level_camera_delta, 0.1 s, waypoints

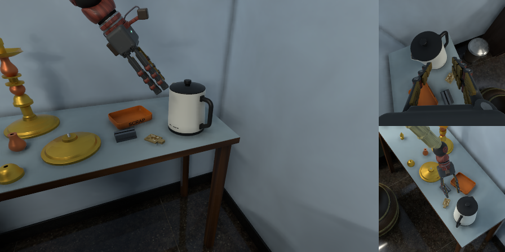R -87 189 589, 56 81 16, 12 12 -99, 58. Camera 396, 2 51 86, 100 -4 0

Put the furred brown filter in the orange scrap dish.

R480530480500521521500
